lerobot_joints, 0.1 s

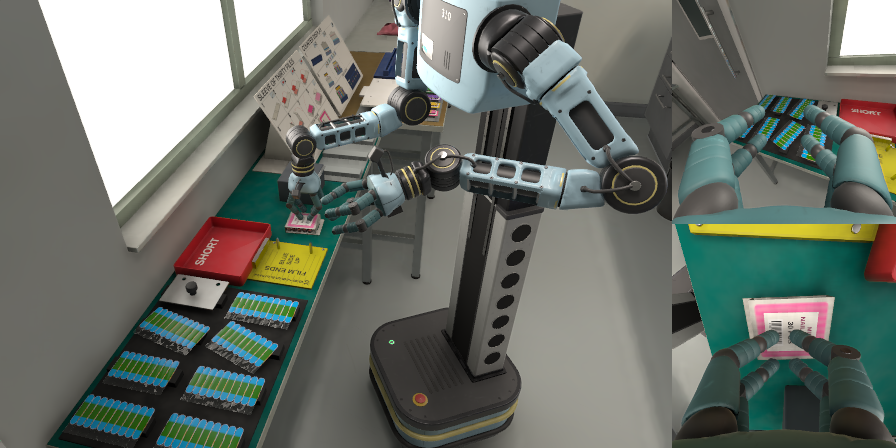R joints -2 -9 -3 88 -9 -87 31, 391 -170 835, 0 0 -100, 88 -47 0, 10, tips 18 -12 130, 19 14 130, -19 13 131, -19 -13 131. L joints -39 47 -9 143 -35 -39 148, 420 231 1111, 95 -7 -30, -13 -98 -17, 40, tips 19 28 131, 19 -28 131, -19 -28 131, -19 28 131. Torso joints 881. Base. Camera 621 986 1675, -21 -77 -60, -96 28 -3
{"right_j1.pos": -1.6, "right_j2.pos": -9.0, "right_j3.pos": -2.7, "right_j4.pos": 88.3, "right_j5.pos": -8.9, "right_j6.pos": -87.2, "right_j7.pos": 31.1, "right_grip.pos": 9, "right_thumb_x.pos": 18.3, "right_thumb_y.pos": -12.3, "right_thumb_z.pos": 130.3, "right_index_x.pos": 18.6, "right_index_y.pos": 13.5, "right_index_z.pos": 130.4, "right_middle_x.pos": -18.6, "right_middle_y.pos": 13.2, "right_middle_z.pos": 130.9, "right_ring_x.pos": -18.6, "right_ring_y.pos": -13.3, "right_ring_z.pos": 130.8, "left_j1.pos": -39.1, "left_j2.pos": 47.4, "left_j3.pos": -9.1, "left_j4.pos": 143.1, "left_j5.pos": -35.0, "left_j6.pos": -39.5, "left_j7.pos": 148.0, "left_grip.pos": 35, "left_thumb_x.pos": 18.9, "left_thumb_y.pos": 28.0, "left_thumb_z.pos": 131.5, "left_index_x.pos": 18.6, "left_index_y.pos": -27.7, "left_index_z.pos": 131.0, "left_middle_x.pos": -18.6, "left_middle_y.pos": -28.0, "left_middle_z.pos": 131.1, "left_ring_x.pos": -18.6, "left_ring_y.pos": 27.8, "left_ring_z.pos": 131.0, "t1.pos": 881.1, "forward.pos": 0.0, "left.pos": 0.0, "turn_left.pos": 0.0}

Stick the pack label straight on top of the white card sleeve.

{"right_j1.pos": -1.7, "right_j2.pos": -9.2, "right_j3.pos": -2.9, "right_j4.pos": 89.1, "right_j5.pos": -9.1, "right_j6.pos": -88.1, "right_j7.pos": 31.2, "right_grip.pos": 11, "right_thumb_x.pos": 18.3, "right_thumb_y.pos": -14.5, "right_thumb_z.pos": 131.4, "right_index_x.pos": 18.6, "right_index_y.pos": 14.1, "right_index_z.pos": 130.6, "right_middle_x.pos": -18.6, "right_middle_y.pos": 14.0, "right_middle_z.pos": 131.4, "right_ring_x.pos": -18.6, "right_ring_y.pos": -14.2, "right_ring_z.pos": 131.4, "left_j1.pos": -39.1, "left_j2.pos": 47.5, "left_j3.pos": -9.1, "left_j4.pos": 143.1, "left_j5.pos": -34.8, "left_j6.pos": -39.6, "left_j7.pos": 147.9, "left_grip.pos": 35, "left_thumb_x.pos": 18.9, "left_thumb_y.pos": 28.8, "left_thumb_z.pos": 131.0, "left_index_x.pos": 18.6, "left_index_y.pos": -28.0, "left_index_z.pos": 131.5, "left_middle_x.pos": -18.6, "left_middle_y.pos": -28.0, "left_middle_z.pos": 131.5, "left_ring_x.pos": -18.6, "left_ring_y.pos": 27.8, "left_ring_z.pos": 131.1, "t1.pos": 880.5, "forward.pos": 0.0, "left.pos": 0.1, "turn_left.pos": 0.0}
